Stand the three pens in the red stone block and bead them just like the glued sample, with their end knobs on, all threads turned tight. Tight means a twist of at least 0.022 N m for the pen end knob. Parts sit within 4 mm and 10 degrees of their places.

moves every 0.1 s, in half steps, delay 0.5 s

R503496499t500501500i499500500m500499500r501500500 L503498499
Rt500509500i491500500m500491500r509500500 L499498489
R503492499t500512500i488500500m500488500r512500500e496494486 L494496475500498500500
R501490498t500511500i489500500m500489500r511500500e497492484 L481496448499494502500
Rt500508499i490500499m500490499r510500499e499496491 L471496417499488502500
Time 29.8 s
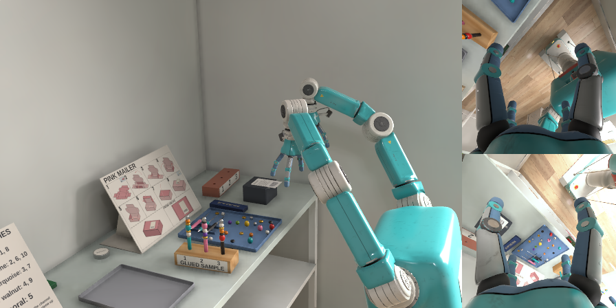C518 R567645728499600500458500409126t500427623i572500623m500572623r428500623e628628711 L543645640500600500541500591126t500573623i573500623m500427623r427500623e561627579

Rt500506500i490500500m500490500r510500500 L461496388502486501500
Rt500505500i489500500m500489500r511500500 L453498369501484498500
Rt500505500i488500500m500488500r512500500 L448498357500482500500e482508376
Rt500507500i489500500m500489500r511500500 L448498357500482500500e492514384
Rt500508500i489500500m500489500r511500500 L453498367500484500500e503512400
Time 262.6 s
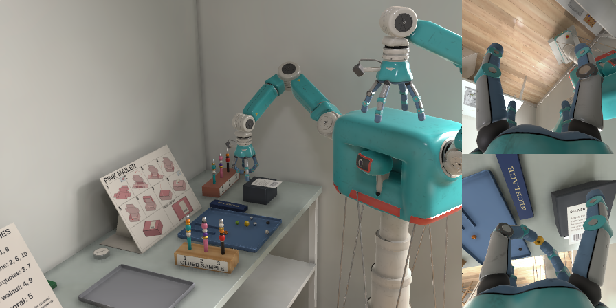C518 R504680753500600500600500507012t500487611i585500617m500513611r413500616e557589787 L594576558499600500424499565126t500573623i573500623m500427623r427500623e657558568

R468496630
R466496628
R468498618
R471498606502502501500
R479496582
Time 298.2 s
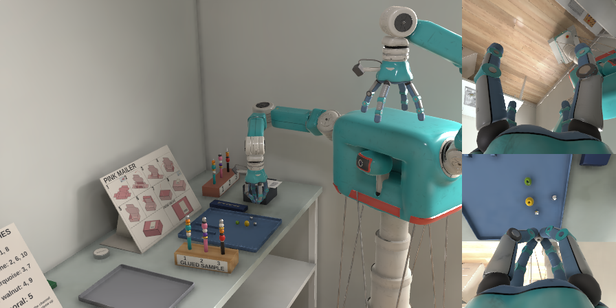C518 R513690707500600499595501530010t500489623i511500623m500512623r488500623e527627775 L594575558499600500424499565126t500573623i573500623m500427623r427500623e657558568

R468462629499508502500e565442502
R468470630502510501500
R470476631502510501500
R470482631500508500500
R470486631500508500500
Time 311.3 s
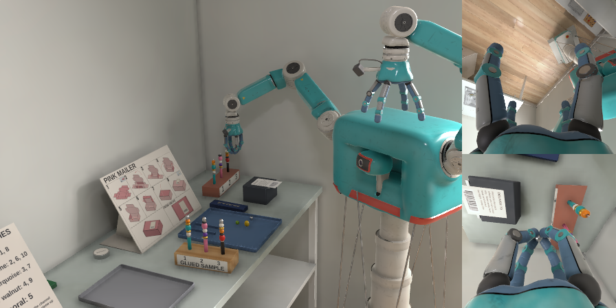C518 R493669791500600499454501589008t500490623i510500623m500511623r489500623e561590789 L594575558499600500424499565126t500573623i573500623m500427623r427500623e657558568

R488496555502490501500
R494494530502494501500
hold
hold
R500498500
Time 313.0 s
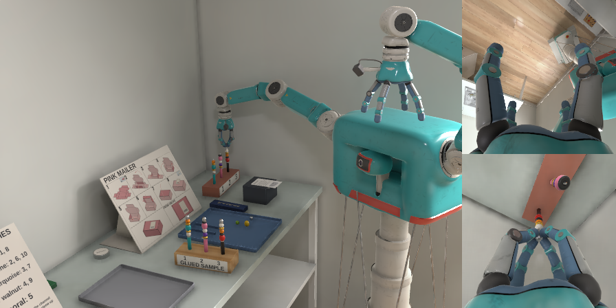C518 R485674827500600500425500567008t500490623i510500623m500511623r489500623e544608788 L594576558499600500424499565126t500573623i573500623m500427623r427500623e657558568

hold
hold
R500490500
R500482500
hold
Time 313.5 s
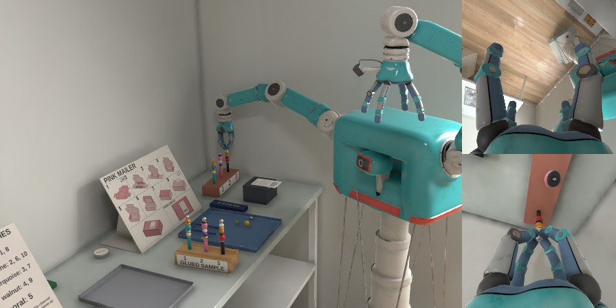C518 R485676827500600500441500581008t500490623i510500623m500511623r489500623e544609788 L594576558499600500424499565126t500573623i573500623m500427623r427500623e657558568

hold
hold
hold
hold
R502496501
hold
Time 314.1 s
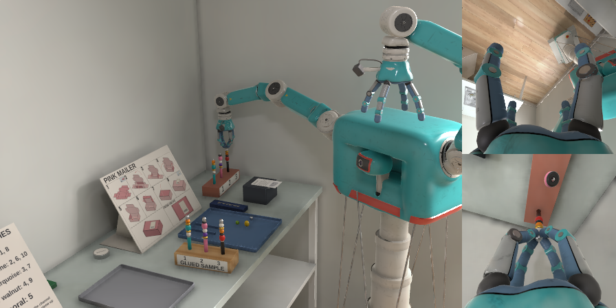C518 R485674827500600500441500581008t500490623i510500623m500511623r489500623e544608788 L594576558499600500424499565126t500573623i573500623m500427623r427500623e657558568

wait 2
R500500500500548500500
R500504500500596500500
R500506500500614500500
R499504502502616501500
R500504500502616501500
R502504501502616501500
R502502501502616501500
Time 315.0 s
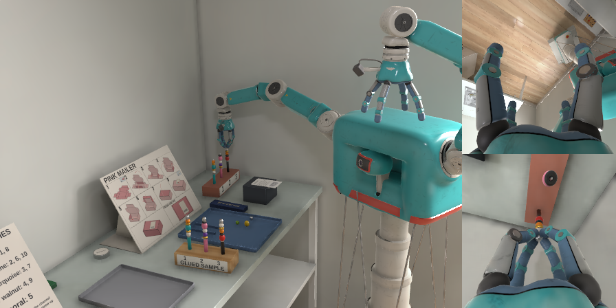C518 R485674827500600500452500588008t500490623i510500623m500511623r489500623e544608788 L594575558499600500424499565126t500573623i573500623m500427623r427500623e657558568

R502500501499616502500
R500500500499616502500
R499500502500616500500
R500500500500616500500
R502500501502616501500
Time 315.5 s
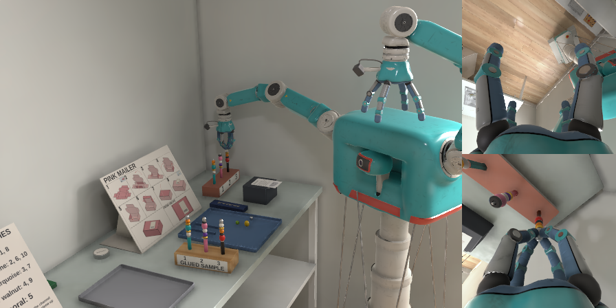C518 R484676827500600500554500584008t500490623i510500623m500511623r489500623e544609788 L594576558499600500424499565126t500573623i573500623m500427623r427500623e657558568

R502498501502616501500t500506497i490501494m500490495r510501495
R500498500500616500500i490501494r510501495
R500500500500618500500i490501494r510501495
R500500500500618500500i490501494r510501495
R502498501500616500500i490501495r510501495
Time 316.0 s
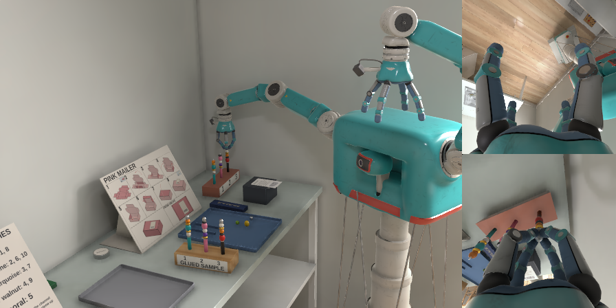C518 R484676827500600499600500492008t500490623i510500623m500511623r489500623e544609788 L594576558499600500424499565126t500573623i573500623m500427623r427500623e657558568

R500498500500616500500i490501495r510501495
R499498502500616500500i490501495r510501495
R499500502502616501500i489501495r510501495
R502500501502616501500i489501495r510501495
R502498501500616500500i490501495r510501495
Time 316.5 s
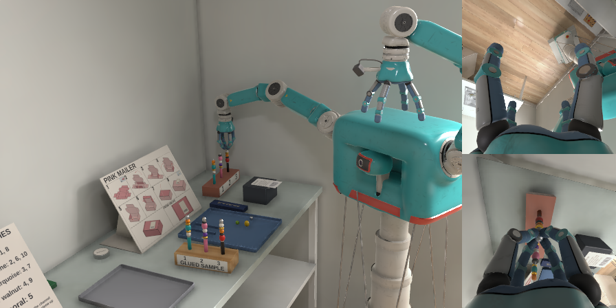C518 R484676827500600500540500408008t500490623i510500623m500511623r489500623e544609788 L594576558499600500424499565126t500573623i573500623m500427623r427500623e657558568

R500498500500616500500i490501494r510501495
R500500500500616500500i490501494r510501495
R500500500500618500500i490501494r510501495
R500498500500610500500i490501495r510501495
R502498501500568500500i490501495r510501495
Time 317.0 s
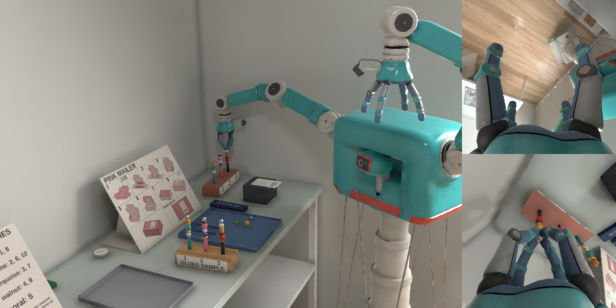C518 R485676827500600501438500422008t500490623i510500623m500511623r489500623e544609788 L594576558499600500424499565126t500573623i573500623m500427623r427500623e657558568

R502498501500524500500i490501495r510501495
Ri490501495r510501495
Ri490501495r510501495
Rt500504498i492501496m500492496r508501496
Rt500501499i497500499m500497499r503500499
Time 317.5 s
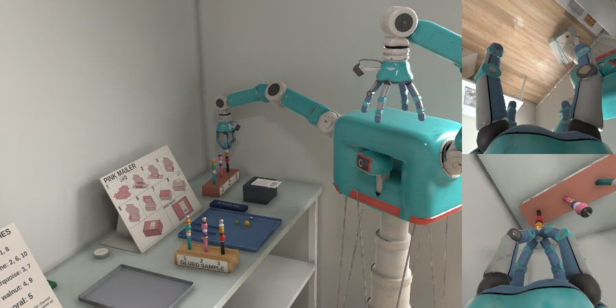C518 R484676827500600500401500516008t500490623i510500623m500511623r489500623e544610788 L594576558499600500424499565126t500573623i573500623m500427623r427500623e657558568

R500498500500496500500t500499500i501500500m500501500r499500500
Rt500498500i502500500m500502500r498500500
R500500500500488500500t500497500i503500500m500504500r497500500
R501500503500448500500t500497500i503500500r497500500
R501498503500406500500m500502500
R502498501499386502500t500498500
R502498501498382499500i501500500
